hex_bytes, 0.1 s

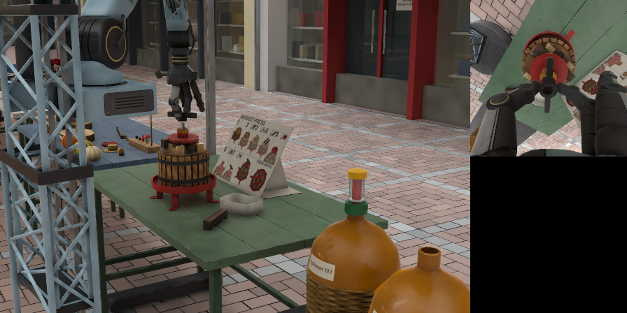R -199 369 2305, 0 100 -1, 39 1 92, 27, tips 0 -27 176, 30 103 173, 0 24 178, -30 108 170. Camera 707, 0 23 97, 100 1 0

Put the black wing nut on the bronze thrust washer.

800801830800800800EBA800800800800800800800800800800800800
